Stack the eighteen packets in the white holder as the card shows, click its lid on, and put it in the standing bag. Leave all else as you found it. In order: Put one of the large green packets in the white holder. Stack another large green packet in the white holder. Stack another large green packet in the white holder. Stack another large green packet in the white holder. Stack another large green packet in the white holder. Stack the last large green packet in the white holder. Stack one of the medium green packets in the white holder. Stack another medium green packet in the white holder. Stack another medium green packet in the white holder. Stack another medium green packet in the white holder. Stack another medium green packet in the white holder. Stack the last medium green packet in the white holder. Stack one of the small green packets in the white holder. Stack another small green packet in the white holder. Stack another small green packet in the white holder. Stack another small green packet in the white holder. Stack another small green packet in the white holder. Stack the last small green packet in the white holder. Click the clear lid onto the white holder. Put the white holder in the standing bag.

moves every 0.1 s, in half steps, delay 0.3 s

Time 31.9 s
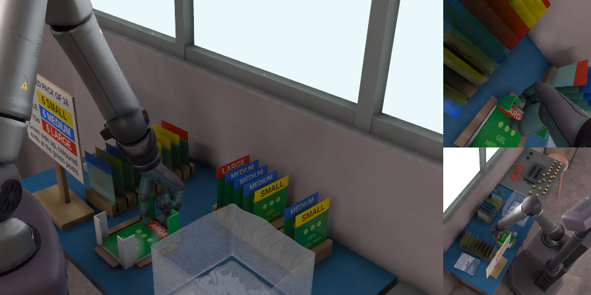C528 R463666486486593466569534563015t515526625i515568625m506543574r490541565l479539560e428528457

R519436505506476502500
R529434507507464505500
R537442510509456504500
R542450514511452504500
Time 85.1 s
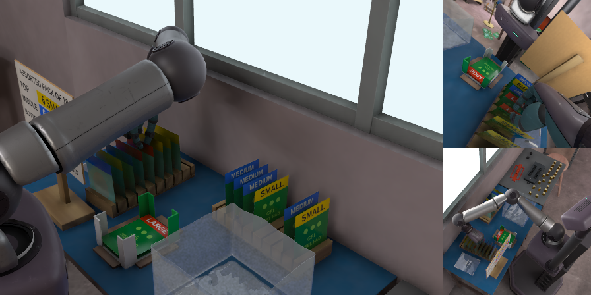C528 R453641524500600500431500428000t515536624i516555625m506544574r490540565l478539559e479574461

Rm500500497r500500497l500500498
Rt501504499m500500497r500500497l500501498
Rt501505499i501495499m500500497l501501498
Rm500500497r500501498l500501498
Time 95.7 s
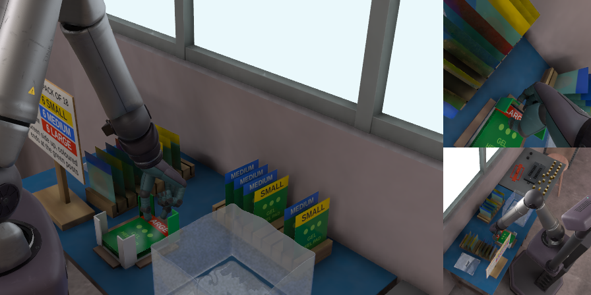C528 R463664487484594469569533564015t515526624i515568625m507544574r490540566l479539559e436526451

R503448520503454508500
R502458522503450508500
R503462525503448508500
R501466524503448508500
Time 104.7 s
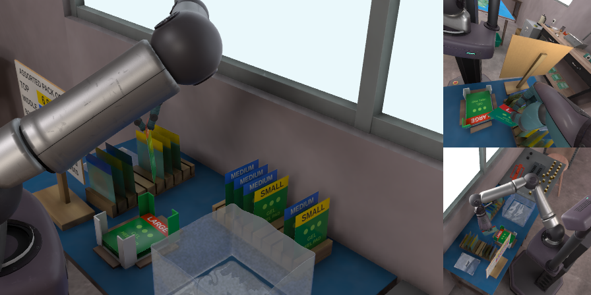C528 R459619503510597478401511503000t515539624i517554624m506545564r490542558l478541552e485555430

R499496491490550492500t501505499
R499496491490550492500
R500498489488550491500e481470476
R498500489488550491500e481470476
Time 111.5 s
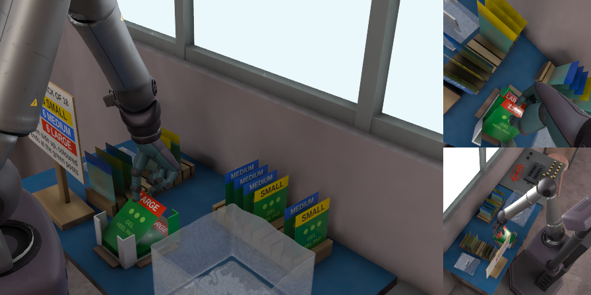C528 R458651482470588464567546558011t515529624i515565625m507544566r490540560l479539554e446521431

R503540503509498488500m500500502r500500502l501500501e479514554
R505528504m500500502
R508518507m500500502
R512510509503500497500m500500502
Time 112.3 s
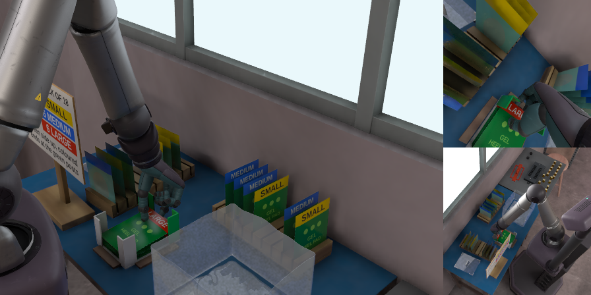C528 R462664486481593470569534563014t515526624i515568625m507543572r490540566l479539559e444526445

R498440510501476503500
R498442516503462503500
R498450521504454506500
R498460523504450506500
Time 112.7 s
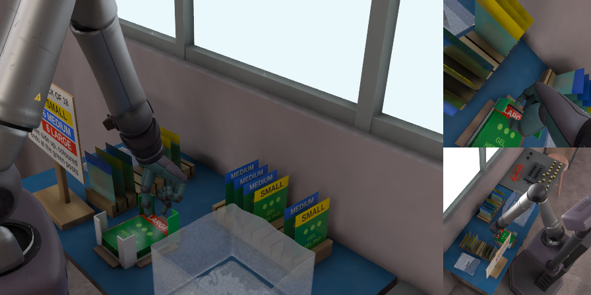C528 R463661487483594471568533565014t515526624i515568625m507543574r490540566l479539559e444524443

R500464523503448508500
R498466523503446508500
R498466523505446508500
R498466523505446508500
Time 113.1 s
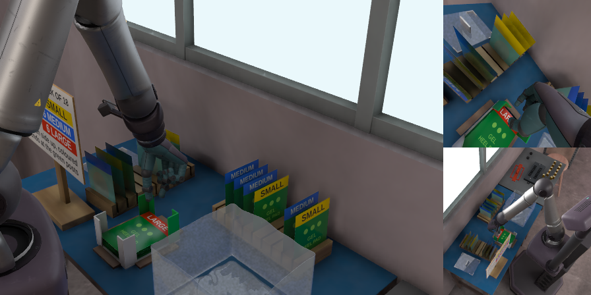C528 R463652491487594469552533579014t515526624i515568625m507543574r490540566l479539559e448523432

R498466523505448508500
R500466523503448508500
R500466523504448506500e566544461
R498466523504446506500e567548466
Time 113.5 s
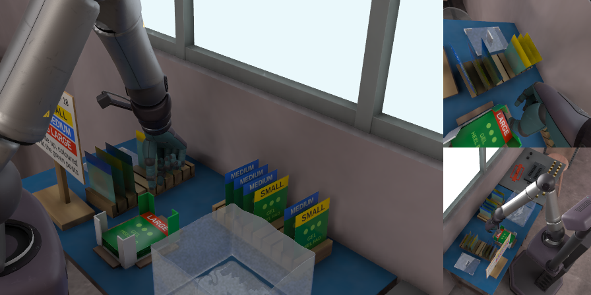C528 R463647495492594467525533591014t515526624i515568625m507543574r490540566l479539559e457525424

R498466523503446508500e563550471
R498466523503448508500e559550480
R498466523505448508500e554552487
R498466523505448508500e552552494
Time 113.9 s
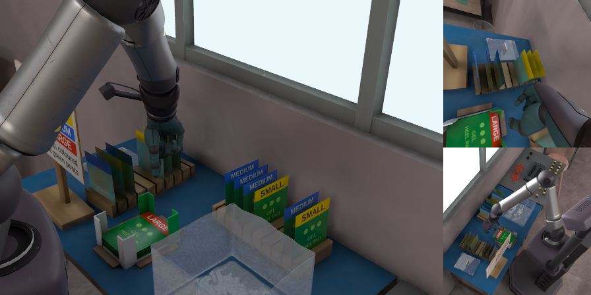C528 R463642499498595468497532595014t515526624i515568625m507543574r490540566l479539559e467531418

R498468523503448508500e547552501
R497470520503448508500
R493474519503448508500
R492476516503446508500
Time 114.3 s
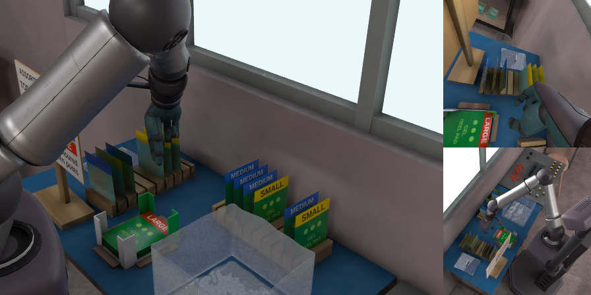C528 R463637503503595470469529590014t515526624i515568625m507543574r490540566l479539559e476539415

R490478515503446508500
R488482515503448508500
R485484511504448506500
R483488511504448506500
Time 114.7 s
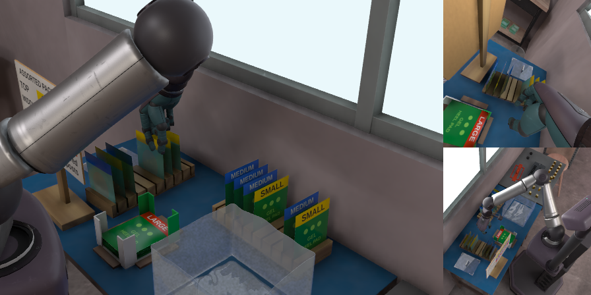C528 R463633506508596474443526578014t515526624i515568625m507543574r490540566l479539559e482547417

R482490508504448506500
R479494505503448508500
R477496504503448508500e517542534
R476498501503448508500e514542535
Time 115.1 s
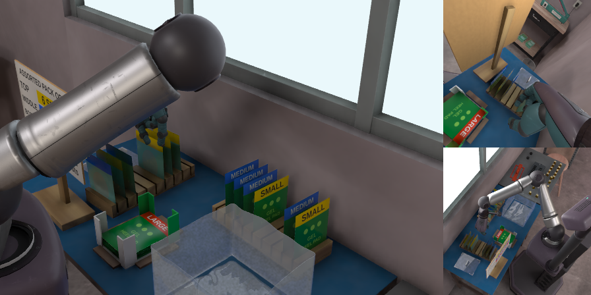C528 R461630509511597479422522559014t515526624i515568625m507543574r490540566l479539559e486553421

R474500501503446508500
R474500501503448508500
R474502501503448508500
R474500501503448508500
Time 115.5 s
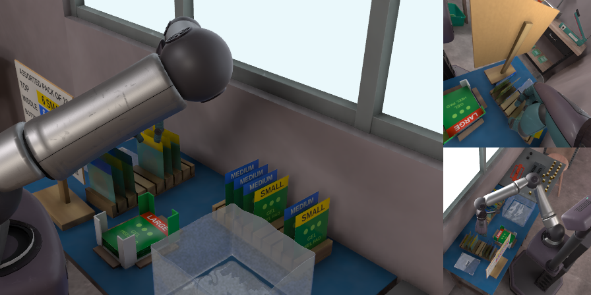C528 R458630510513598484408518535014t515526624i515568625m507543574r490540566l479539559e489560426

R474502501504448506500
R474502501504446506500
R474502501504448506500
R474502501503448508500e496530544
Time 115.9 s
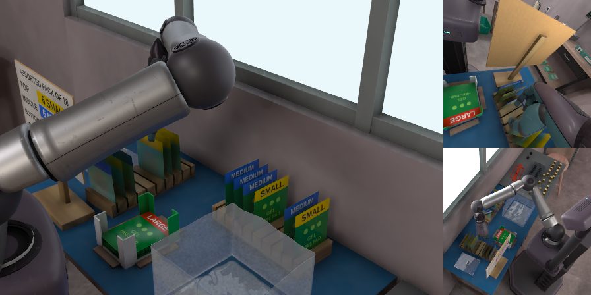C528 R454630511512599490401513507014t515526624i515568625m507543574r490540566l479539559e490565432

R476500501503448508500e494528543
R476500501503448508500e492524544
R476500501503446508500e490522543
R475502499502446505500e488520543
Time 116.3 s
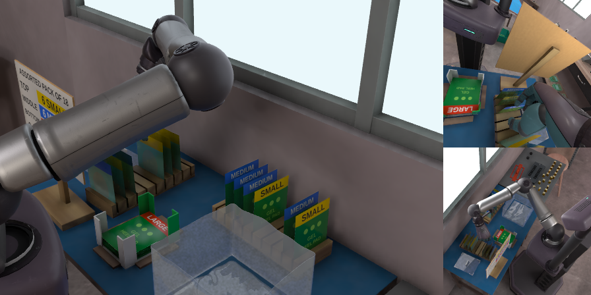C528 R450631512511599495403510479014t515526624i515568625m507543574r490540566l479539559e489568438

R474502501502448505500
R476504501504450506500
R478506500504456506500
R485516499502466505500
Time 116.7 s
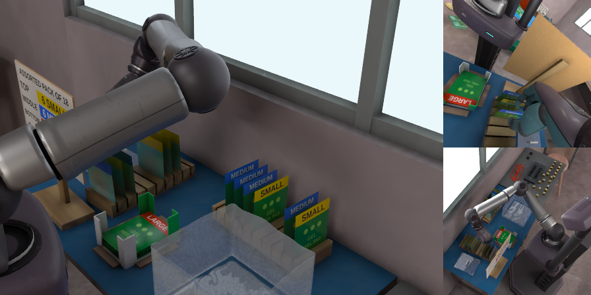C528 R446631512508600500413507452014t515526624i515568625m507543574r490540566l479539559e488572445

R490524498501478503500
R494522498
hold
hold
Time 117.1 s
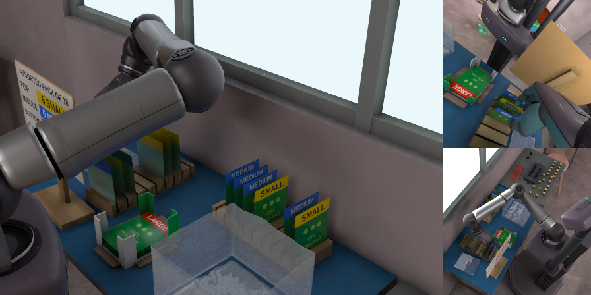C528 R442632513504600503427505432014t515526624i515568625m507543574r490540566l479539559e486574450

hold
R499500497
hold
hold
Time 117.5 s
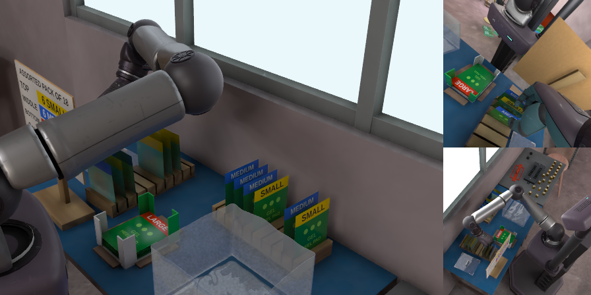C528 R442635513504600504431505428014t515526624i515568625m507543574r490540566l479539559e485576451

hold
R501504498499500502500t500505500i501490500
R503510499
R504520500t500505500i500495500
R502526501t500504500i500497500
R502526501t500504500
R502522501t500504500
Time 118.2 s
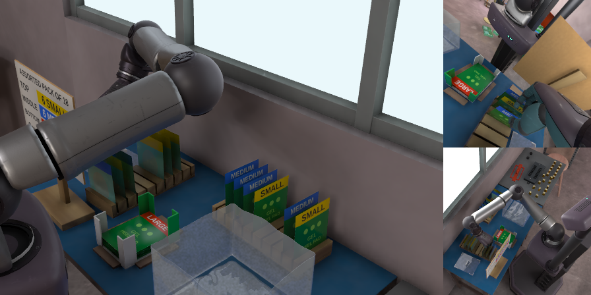C528 R442636513503600503431504428007t515529624i516561625m507543574r490540566l479539559e486576452

Rt500504499i500496499r500500499
R501506498500500500500t500500499i500499500r500500501
Rt500504499i500496499r500500499
R499500497t500506498i501494498m500500497r500500497l500500497
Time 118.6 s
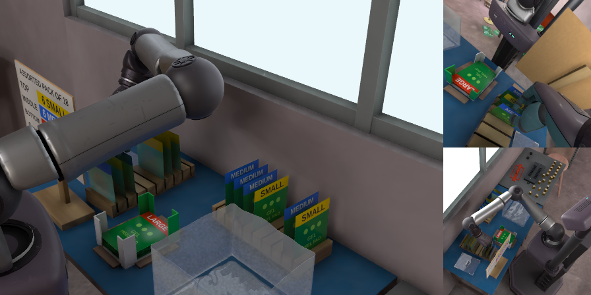C528 R443640514503600503431504428001t515534624i516558625m507543574r490540566l479539559e486578452

hold
Rm500500497r500500497
Rt500503499m500500497r500500497l501501498
Rm500500497l501501498
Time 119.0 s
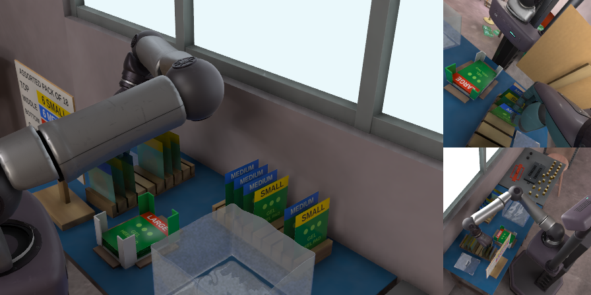C528 R443641514503600503431504428000t515538623i516554625m507543573r490540565l479539559e486579452

Rm500500497r500500497l500501498
Rm500500497r500501497l500500498
R499496497
R499486497m500501498l500501498
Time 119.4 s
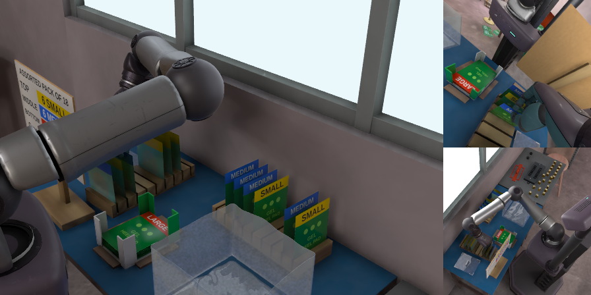C528 R443641514503600503431504428000t515538623i516554624m507543569r490540561l479540555e486579452

R500470496
R498442495m500501498r500501499e497482497
R502418490500502500500
R522410472498508499500e499442463
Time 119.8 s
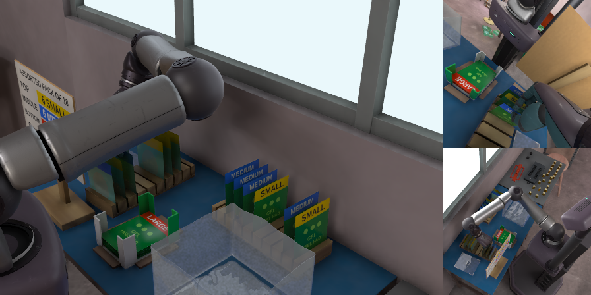C528 R443640514503600503431504428000t515538623i516554624m507544566r490541558l478541553e486578452

R545414449495518496500e504422435
R563428430493528495500t501503499r499501500
R567444427492538493500
R551464445490544492500
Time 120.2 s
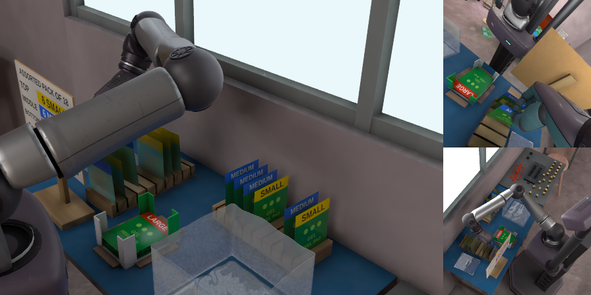C528 R444629512503600502429504430000t515538623i516554624m507545564r490542557l478542552e485574450

R531480465490548492500
R512490481488550491500
R504494489488550491500
R500496494488550491500
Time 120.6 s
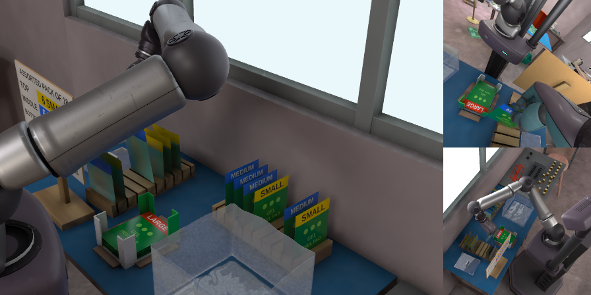C528 R454620502507600497417504445000t515538623i517554624m507545564r490542557l478542552e487563437

R500496494488550491500
R500496494489550489500
R500496494491550490500
R500496494491550490500e496480473
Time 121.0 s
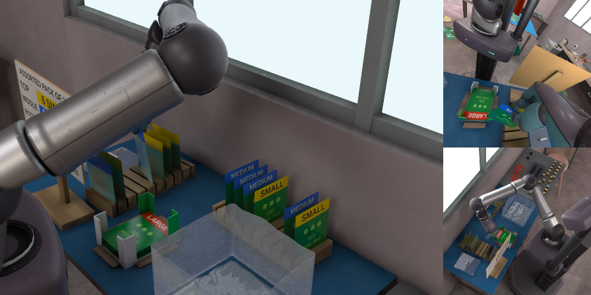C528 R455619500509599489405506469000t515538623i517554624m507545564r490542557l478542552e487559432

R502496494490552492500
R502496494490552492500
R502496494490552492500
R500496494490550492500
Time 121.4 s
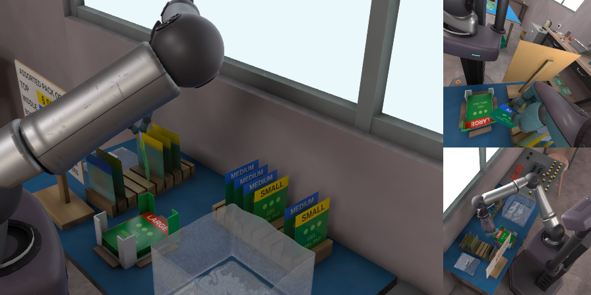C528 R455619499511597480401510496000t515538623i517554624m507545564r490542557l478542552e486555428

R500496494490550492500
R501496492489550489500
R503496493489550489500
R503498493491550490500
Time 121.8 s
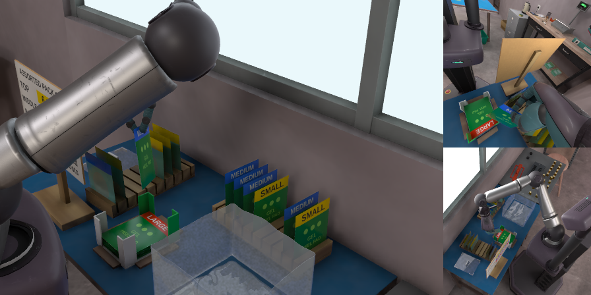C528 R455618498508596472404515523000t515538623i517554624m507545564r490542557l478542552e484551424

R503498493490552492500
R503500493490552492500
R502500494490550492500
R502502494489550489500i500497499
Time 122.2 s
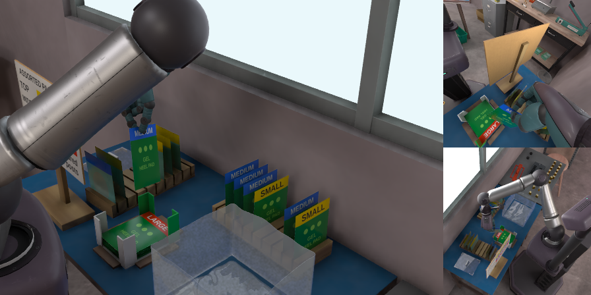C528 R456618497504593464415522547000t515538623i516554624m507545564r490542557l478542552e480545420

R502502494489550489500
R503504493489550489500
R503504493490552492500e469470486
R504506491490552492500
